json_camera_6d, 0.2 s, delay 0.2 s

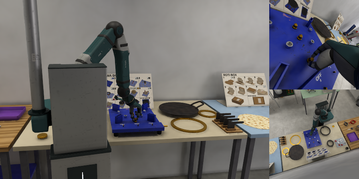R 5 190 1526, -3 97 26, 76 -15 64, 8, tips 15 31 124, 17 64 125, 7 45 70. Base. Camera 1464, 3 -97 -26
{"arm": {"position": [0.005, 0.190, 1.526], "rotation": [-0.652, -0.214, 0.727, 0.757, -0.148, 0.636], "gripper": 0.008, "thumb": [0.015, 0.031, 0.124], "index": [0.017, 0.064, 0.125], "middle": [0.007, 0.045, 0.070]}, "base": [0.000, 0.000, 0.000]}

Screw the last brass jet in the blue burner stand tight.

{"arm": {"position": [0.006, 0.190, 1.526], "rotation": [-0.652, -0.214, 0.728, 0.758, -0.148, 0.635], "gripper": 0.000, "thumb": [0.007, 0.042, 0.124], "index": [0.025, 0.053, 0.124], "middle": [0.007, 0.045, 0.069]}, "base": [0.000, 0.000, 0.000]}
